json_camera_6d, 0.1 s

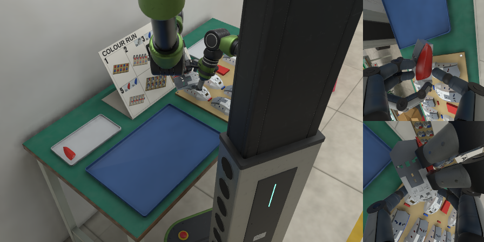R 50 -175 1492, -37 21 91, -5 -98 21, 55, tips 0 -37 145, 12 36 147, -12 35 146. L 9 -188 1482, 30 93 22, -34 -11 93, 30, tips 0 24 129, 12 -23 130, -12 -23 130. Base. Camera 1050, 0 -71 -70
{"right": {"position": [0.050, -0.175, 1.492], "rotation": [-0.928, -0.030, -0.371, -0.052, -0.977, 0.207], "gripper": 0.055, "thumb": [0.000, -0.037, 0.145], "index": [0.012, 0.036, 0.147], "middle": [-0.012, 0.035, 0.146]}, "left": {"position": [0.009, -0.188, 1.482], "rotation": [-0.893, 0.350, -0.282, -0.339, -0.113, 0.934], "gripper": 0.030, "thumb": [0.000, 0.024, 0.129], "index": [0.012, -0.023, 0.130], "middle": [-0.012, -0.023, 0.130]}, "base": [0.000, 0.000, 0.000]}

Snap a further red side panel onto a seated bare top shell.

{"right": {"position": [0.050, -0.175, 1.492], "rotation": [-0.928, -0.029, -0.371, -0.052, -0.977, 0.206], "gripper": 0.040, "thumb": [0.000, -0.019, 0.142], "index": [0.012, 0.021, 0.144], "middle": [-0.012, 0.021, 0.144]}, "left": {"position": [0.007, -0.195, 1.481], "rotation": [-0.893, 0.350, -0.282, -0.339, -0.113, 0.934], "gripper": 0.030, "thumb": [0.000, 0.024, 0.129], "index": [0.012, -0.023, 0.130], "middle": [-0.012, -0.023, 0.130]}, "base": [0.000, 0.000, 0.000]}
